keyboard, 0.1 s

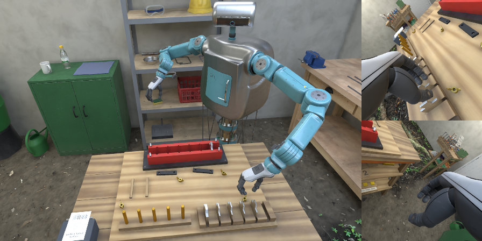R -178 690 1277, 0 100 -1, -82 0 -58, 40, tips 15 19 124, 21 74 126, 4 74 125. L 247 737 600, 0 100 0, 100 0 9, 24, tips 15 -27 125, 22 -67 126, 4 -66 126. Base. Camera 1716, -2 56 83, 100 3 0

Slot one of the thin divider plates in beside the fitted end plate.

L> d4 f4 s6
